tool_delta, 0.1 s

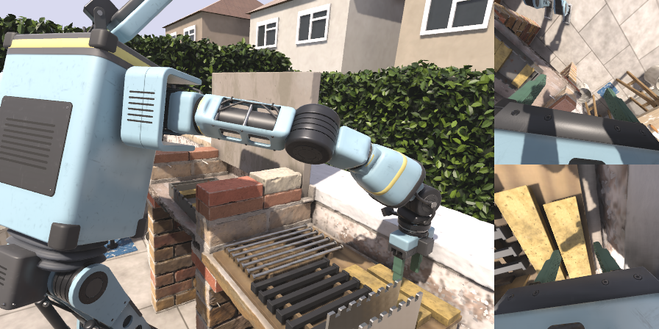R 425 443 662, 9 99 5, 85 -10 51, 63. L -563 106 1220, 0 100 0, -91 0 41, 110. Base. Camera 506, 1 26 97, 100 -5 0

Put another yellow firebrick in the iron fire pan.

R497499501501500500500
